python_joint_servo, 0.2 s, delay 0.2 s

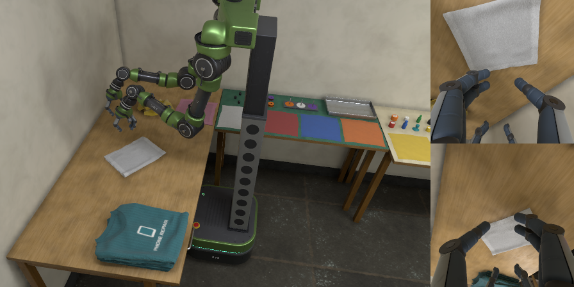R joints -10 25 75 23 -66 153, 654 -62 945, -7 8 -99, -80 -60 0, 41, tips 0 -29 145, 12 28 147, -12 28 147. L joints -24 10 96 -32 -81 -119, 560 66 945, 6 -8 -99, 80 60 0, 41, tips 0 30 146, 12 -29 147, -12 -28 147. Torso joints 728. Base. Camera -77 1452 2113, 8 -75 -65, -99 -14 5
right.servo_j([-0.182, 0.439, 1.305, 0.399, -1.157, 2.673])
right.gripper.move(0.041)
right.move_thumb(0.000, -0.029, 0.145)
right.move_index(0.012, 0.028, 0.147)
right.move_middle(-0.012, 0.028, 0.147)
left.servo_j([-0.415, 0.181, 1.675, -0.560, -1.411, -2.083])
left.gripper.move(0.041)
left.move_thumb(0.000, 0.030, 0.146)
left.move_index(0.012, -0.029, 0.147)
left.move_middle(-0.012, -0.028, 0.147)
torso.move(0.728)
base.move(0.000, 0.000, 0.000)

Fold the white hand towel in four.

right.servo_j([-0.183, 0.440, 1.304, 0.398, -1.157, 2.674])
right.gripper.move(0.040)
right.move_index(0.012, 0.029, 0.147)
right.move_middle(-0.012, 0.029, 0.147)
left.servo_j([-0.414, 0.181, 1.676, -0.559, -1.411, -2.084])
left.gripper.move(0.042)
left.move_index(0.012, -0.028, 0.147)
left.move_middle(-0.012, -0.029, 0.147)
base.move(0.001, -0.002, 0.068)
